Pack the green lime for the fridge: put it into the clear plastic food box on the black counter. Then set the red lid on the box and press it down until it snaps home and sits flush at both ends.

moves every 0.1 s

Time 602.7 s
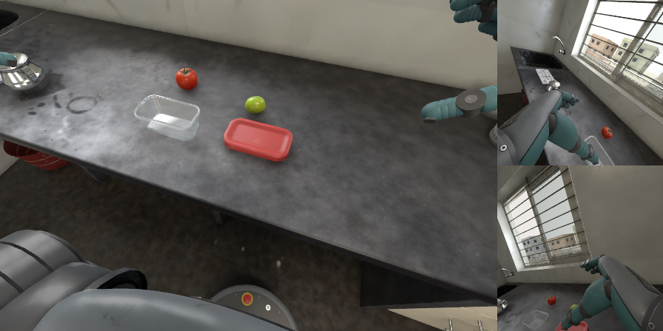C556 R545527300425543550532458585096t515488623i521606624m504606625r487607622l472604602e611568230 L416539324551551570579505439096t515512623i521394624m504394625r487393622l472396602e398577249

R500500499 L500499499
hold
Li501500500r500511501l500502501
L501500498i502500500m501500500r500542494l502524507
Li502500500m502500500r502563467l506554496
Lr503550448l507561468
Lr502523457l505538455
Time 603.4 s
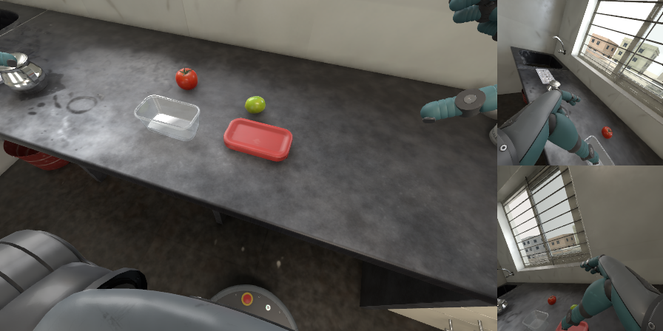C556 R545527300425543550532458585096t515488623i521606624m504606625r487607622l472604602e611568230 L416539324551551570579505439096t515512623i523395624m506394625r489457590l477451597e398577249

Ll501511465
Ll500500486
Li500502501r500499495l500499494
L503502502500501500500t500494501i500509501m500506500
L508507507500502501500t500489501i500514501m500512500
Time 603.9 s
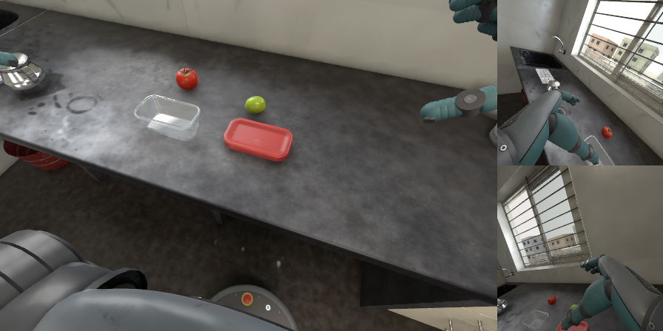C556 R545527300425543550532458585096t515488623i521606624m504606625r487607622l472604602e611568230 L417540325551551569579505438096t515511623i523398625m506395625r490460567l478461561e398577249

L514513513499503501500t500492501m500512500
L519517517498504501500t500494500i501503500m500505500
L523521521498505502500t500498500
L527525525498506503500t500490501i500504500m500504500r500500499l501500498
L530527527498507503500t500497500i500501500m500503500r500501500l501500500
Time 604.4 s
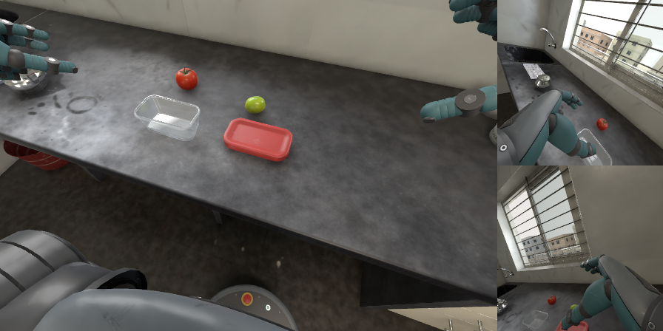C556 R545527300425543550532458585096t515488623i521606624m504606625r487607622l472604602e611568230 L428551336555555563573505432077t515499625i524408626m506406625r490460566l478461560e398577250

L531527527498507502500t500491501i500503500m500504500r500500499l500500499
L532527527498507502500t500502500i500498500m501500500r500500501l500500501e494484513
L533526527498507502500
L534525526498507502500t500504499m500499500
L536523525498507503500
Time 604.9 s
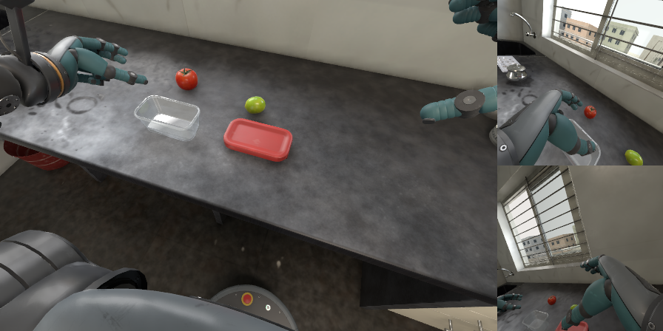C556 R545527300425543550532458585096t515488623i521606624m504606625r487607622l472604602e611568229 L444565350561559553563504423073t515497625i524409626m507409625r490460566l479461560e395568258

L538522523498506503500
L540520522498506502500
L542518520498507502500
L543516519498507502500r500500499e518446547
L545514517498506502500e529450549
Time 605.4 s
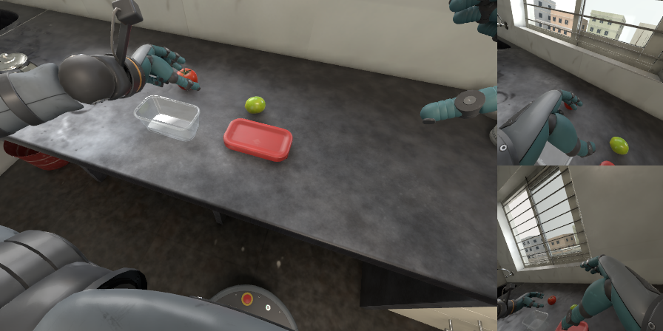C556 R545527300425543550533458585096t515488623i521606624m504606625r487607622l472604602e611568229 L468578363564565540551503414074t515498624i524408626m506408625r490460567l479461560e398545280

L547513516498506502500e535461547
L546513514498507502500
L543516513498507502500
L535518510498505502500
L526519508499504501500
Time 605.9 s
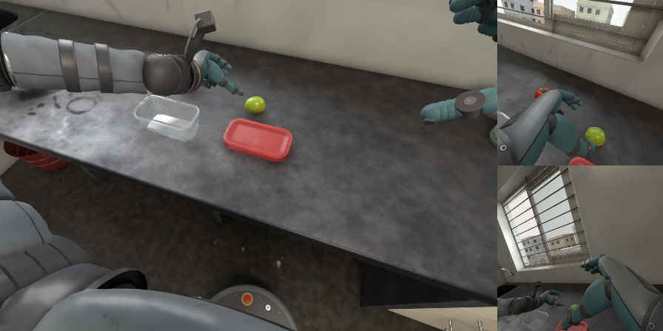C556 R545527299425543550533458585096t515488623i521606624m504606625r487607622l472604602e610567229 L490587370566569530541501409074t515498624i524408626m506408625r490460566l479461560e416532301

L516517505499503501500e521500515
L508513502499502501500e514498509
R500499498 L503507500e508499505
L501503500500501500500e504500503
L500501499e503500502
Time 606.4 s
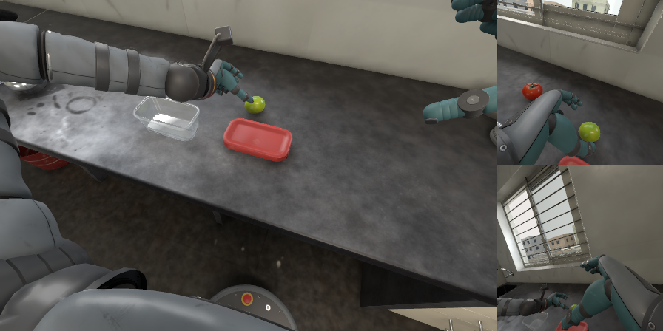C556 R545527299425543550532458585096t515488623i521606624m504606625r487607622l472604602e611567229 L496594372566571526537500407074t515498624i524408626m506408625r490460566l479461560e422531306

hold
hold
hold
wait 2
L499498499
hold
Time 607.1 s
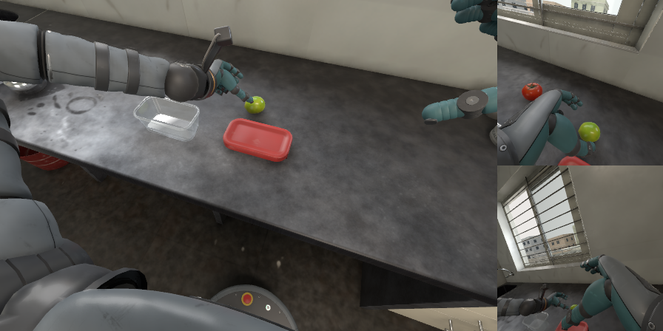C556 R545527299425543550532458585096t515488623i521606624m504606625r487607622l472604602e611567229 L496594372566571526536500407074t515498624i524408626m506408625r490460566l479461560e422531306

hold
L500501498t500498500i500499500m500501500
L503506500500502502500t500495500i500504500m500505500
L506512502499505504500i500504500
L509518504499508506500
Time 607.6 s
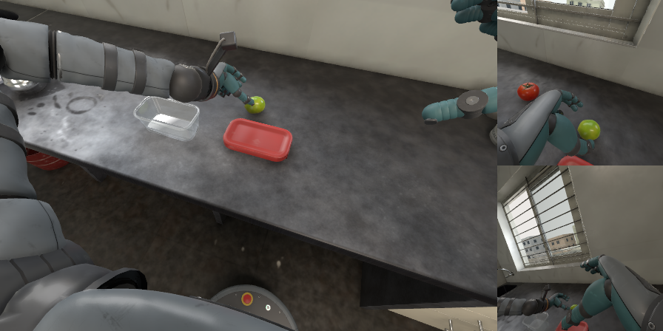C556 R545527299425543550532458585096t515488623i521606624m504606625r487607622l472604602e611567229 L498597373565573523533500406067t515494624i524411626m506412625r490460566l479461560e425531307

L511522505498510507500t500497500i500500499l500500499
L511521505498510507500t500499500i500502500e528496512
L510519504499508507500t500497500m500503500e532492511
L508514503499506505500t500499500i500501500m500501500e527494508
L505509502499504503500t500495500i500503500m500502500e520496505
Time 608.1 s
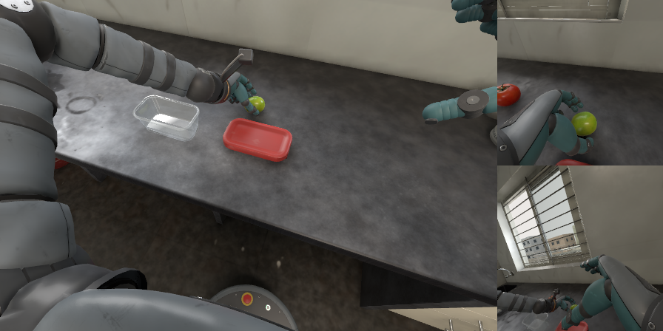C556 R545527299425543550533458585096t515488623i521606624m504606625r487607622l472604602e610567229 L503609375558581509516500401062t515491624i524413625m506415625r490460566l478461559e438529313

L502504500500502502500t500498500i500502500m500502500l501500500
L500501499i500501500m500501500
R499500499 Lt500494500i500503500m500504500r500500499
Lt500497500i500505500m500505500r500500501
Lt500492500i500510500m500510500r500500501
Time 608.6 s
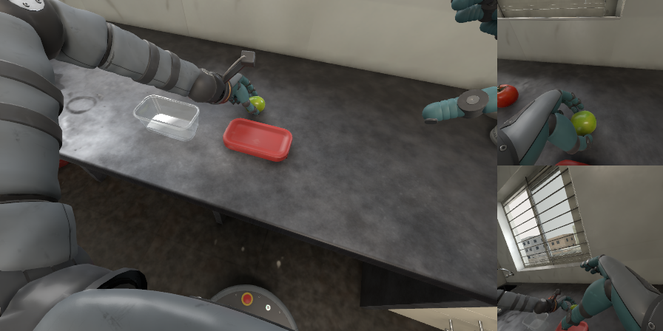C556 R545527299425543550532458585096t515488623i521606624m504606625r487607622l472604602e610567229 L504610375557582509515500401051t515485624i524419625m506420625r490460566l479461559e440529313

Lt500489500i500512500m500512500
Li500512500m500512500
Lt500499500i500499500m500501499
Lt500494499i500499499m500502498r500500498l500500499
Lt500489498i499500499m500503498r500500497l500500497
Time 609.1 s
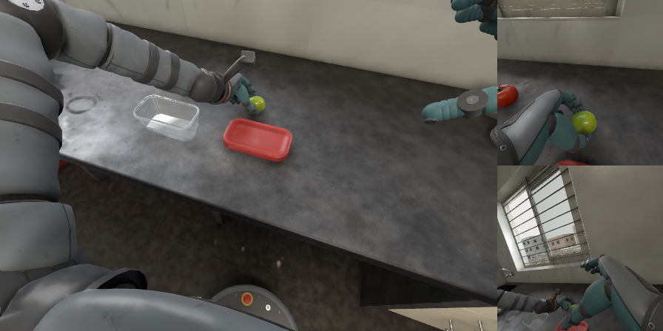C556 R545527299425543550532458585096t515488623i521606624m504606625r487607622l472604602e610567229 L504610375557582509515500401043t516483625i524425625m506424626r490460566l479461559e440529313

Li499503499l501500497
Lt500489498i499506499m500508498r500500497
Li500507499m500509498r500500497l501499497
hold
Lt500489498i500505499r500500497l500500498
Lm500507498r500499497l500500498
L499498499
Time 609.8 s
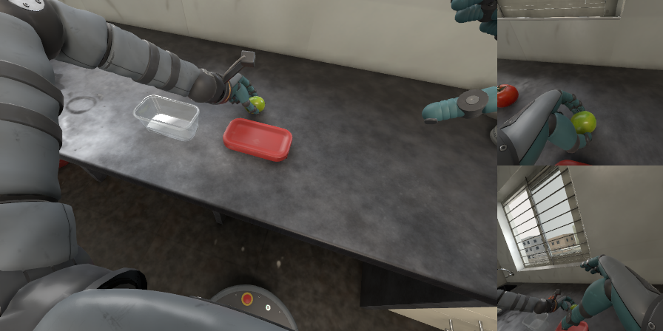C556 R545527299425543550532458585096t515488623i521606624m504606625r487607622l472604602e610567229 L504610375557582509515500401040t515481624i524427625m506425625r490460559l479460553e440529313

L498493499
L497486498500499501500i499504500r500499498l500499499e500490497
L494480497498496503500e503481494
L489477496497493505500e505475491
L484472494497491507500r499499499l500499499e503472488
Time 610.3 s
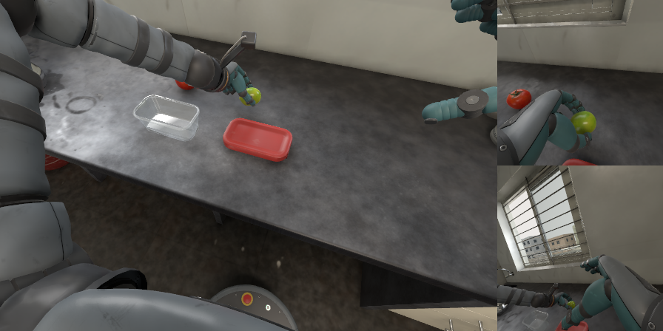C556 R545527299425543550532458585096t515488623i521606624m504606625r487607622l472604602e610567229 L500600374551585510523498403040t515481624i523427625m506425625r490459557l479459552e440521310

L480470492496489509500e499474486
L475471491494488509500e493479486
L470476489494488509500e486487487
L465482487494488510500e482495489
L462489487494487510500e480502492
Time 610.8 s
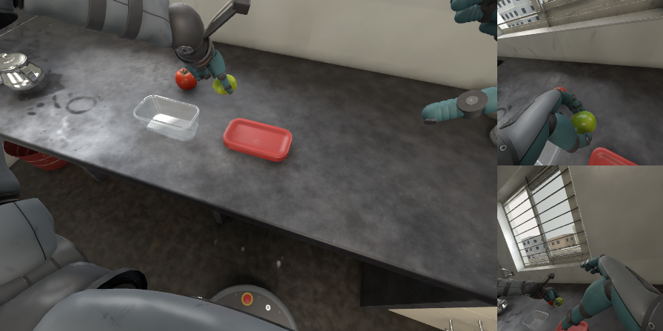C556 R545527299425543550532458585096t515488623i521606624m504606625r487607622l472604602e610567229 L483588369533594511545495411040t515481624i523427625m506425625r490458556l478458551e434511302

L461494487494487510500e481507495
L461497488494487510500e483509496
L461500488495487510500e488506496
L461501488495487510500
L464502489495488510500
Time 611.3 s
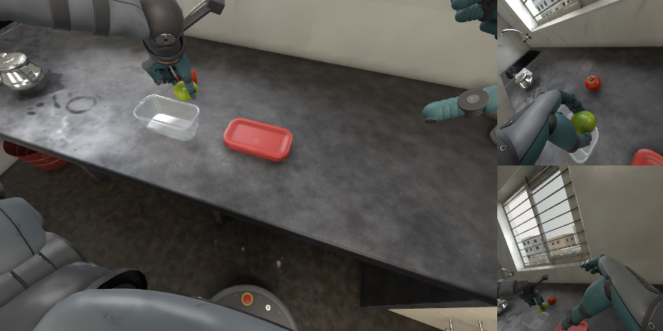C556 R545527299425543550532458585096t515488623i521606624m504606625r487607622l472604602e611567229 L463587363515599507565496424040t515481624i523427625m506425625r490458556l478458551e425513299

L467503490495489509500
L472504491496491507500
L478504493497493506500
L485503494498495504500
L491502496499497503500
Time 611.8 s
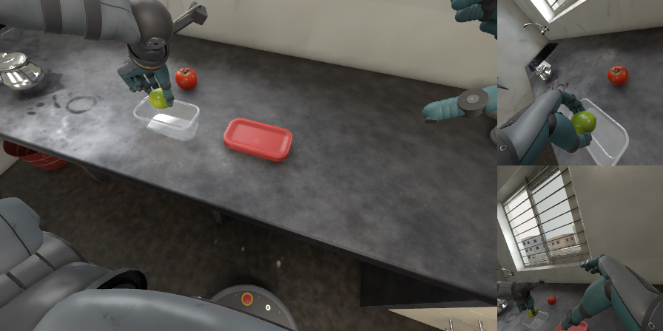C556 R545527299425543550532458585096t515488623i521606624m504606625r487607622l472604602e611567229 L449589358501600501576499435040t515481624i523427625m506425625r490458556l478458551e424513297

L495501498499498502500
L498500499
hold
hold
L500504498
L500510498
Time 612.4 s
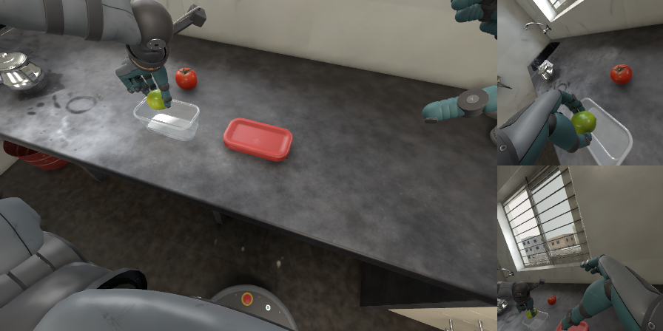C556 R545527299425543550532458585096t515488623i521606624m504606625r487607622l472604602e611567229 L448590358500600500577500436040t515481624i523427625m506425625r490458556l478458551e424513298

L500516499
L500519499
L499521499
L500521499
L500518498
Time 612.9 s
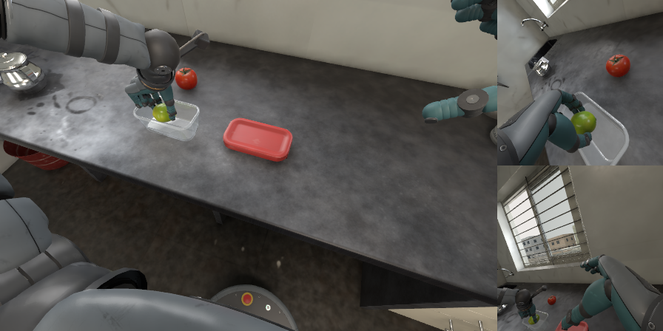C556 R545527299425543550532458585096t515488623i521606624m504606625r487607622l472604602e611567229 L448601358500600500577500436040t515481624i523427625m506425625r490458556l478458551e426517302

L500515498t500491499i500503500m500505499r500499499
L499511499501500500500t500497500i500501500m500502500r500499500
L500507499t500501500i500499500m500499500r500501500
Lt500501500i500499500m500499500r500501500
L500500499t500501500i500498500m500498500
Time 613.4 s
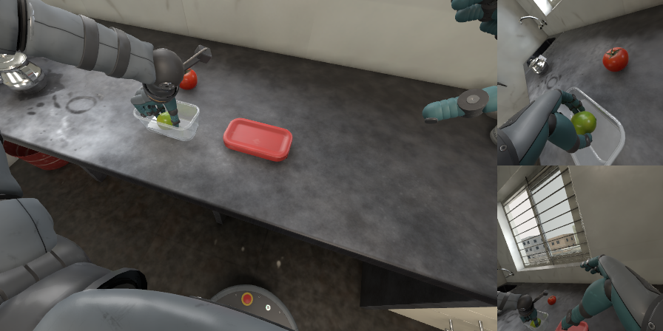C556 R545527299425543550532458585096t515488623i521606624m504606625r487607622l472604602e611567229 L448607358500600500577500436044t515483625i524426626m506424626r490458556l478458551e427520304

Lt500502500i500497500m500498500
Lt500505500i500494500m500495500r500500502l500501501
Lt500504500m500496500r500501504
Lt500502500l501502505
L500499499r500501506l501501504
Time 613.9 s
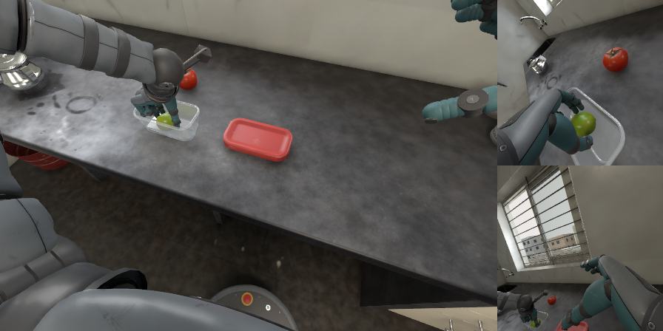C556 R545527299425543550532458585096t515488623i521606624m504606625r487607622l472604602e611567229 L448607358500600500577500436053t515488625i524420626m506419626r490459560l478460553e427520304

L500492499
L500483499t500502500i500498500m500499500r500500504l501501503
L499475498500502499500t500507500i500492500m500493500r500500502
L500471498500504499500t500512500i500487500m500488500r500500502l500501502
L508475496501509497500t500516500i500484500m500484500l500500502
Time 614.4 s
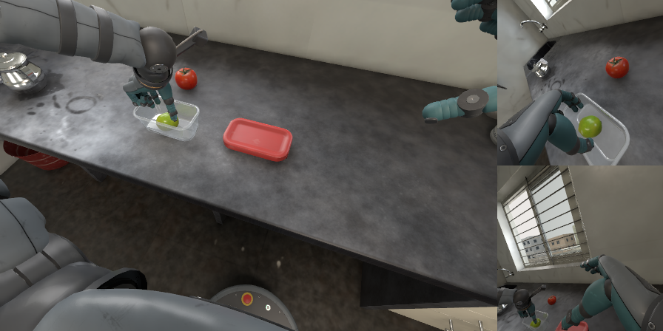C556 R545527299425543550532458585096t515488623i521606624m504606625r487607622l472604602e611567229 L448599358501600501576500435062t515492625i524414626m506415626r490460565l479461558e423516299

L518483495503514496500t500517499i500487500m500483500
L525491494503517495500t500513498i500491499m500487499
L529496493503517495500i500493498
L530499492503517495500
L531500492503517494500i500497499m500499500
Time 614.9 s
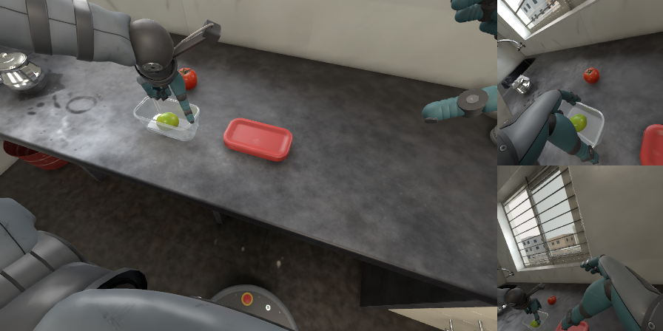C556 R545527299425543550532458585096t515488623i521606624m504606625r487607622l472604602e611567229 L462592355511599504552498414096t515512623i524395624m506394625r490460566l479461559e420515296

L530500493503517494500
L530500493503518495500
L531499492502518495500
L530500492502517494500
L530500493503517494500
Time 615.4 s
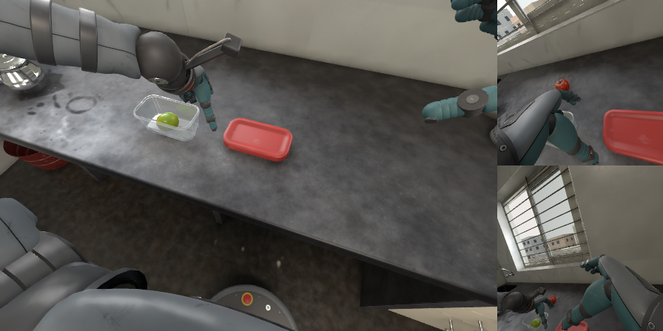C556 R545527299425543550532458585096t515488623i521606624m504606625r487607622l472604602e611567229 L480592352522597503520499402096t515512623i524394624m506394625r490460566l479461559e419516297

L530500493503517494500
L530503493503517494500
L529506493503517494500
L528508494503517495500
L525511494503516495500
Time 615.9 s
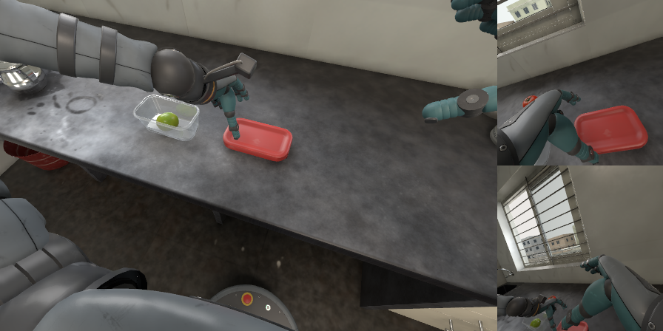C556 R545527299425543550532458585096t515488623i521606624m504606625r487607622l472604602e611567229 L497595348533595500487504401096t515512623i524394624m506394625r490460566l479461559e422520301

L521512495502513495500
L516511496502510496500
L511508497502508497500
L507506497501506498500
hold
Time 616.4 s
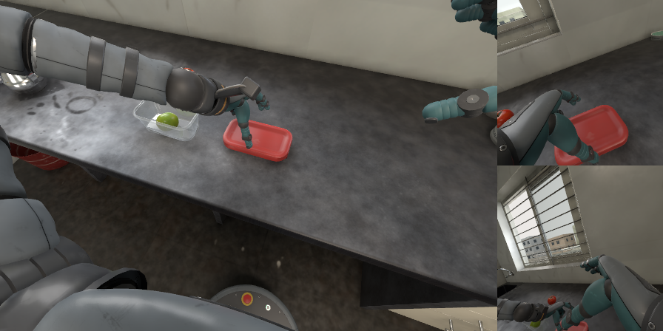C556 R545527299425543550532458585096t515488623i521606624m504606625r487607622l472604602e611567229 L506600346538592496469509405096t515512623i524394624m506394625r490460566l479461559e424526305

L500500499
hold
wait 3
Lt500503499i500496498m500498499r500500501
Lt499511495i499488494m499492496r499498514l500501504
Lt499518490i498482489m498488492r497475542l499493529
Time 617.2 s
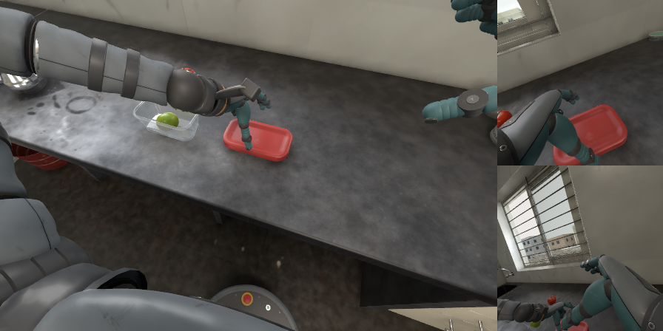C556 R545527299425543550532458585096t515488623i521606624m504606625r487607622l472604602e611567229 L506600346538592496469509405096t514519620i523386620m506389623r490460575l479462563e424526305

Lt501519486i497483487m498481486r496435545l494460545
Lt499513489i498488489m499487490r498419524l491420523
Lt501506493i499493493m499489491r501439499l491423495
Lt500503497l495454479
Lr501487493l499486487
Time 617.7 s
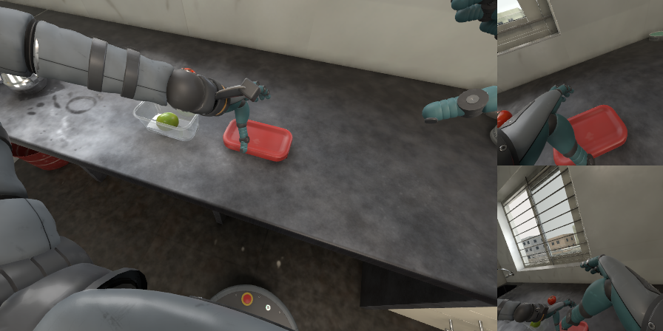C556 R545527299425543550532458585096t515488623i521606624m504606625r487607622l472604602e611567229 L506600346538592496469509405096t515536607i521370607m504370608r488376608l469377587e424526305

L500500499t500498502i500503503m500503503r500499501l503503503
L500504499t500492507i500509508m500509508r499507507l503511511
L500508500t500488509i500512510m500512510r500512509l502511510
L500512500t500488508i500513510m500512509r500512509l500505505
L500515499t500492505i500510506m500511507r500505504l500505503e506507506
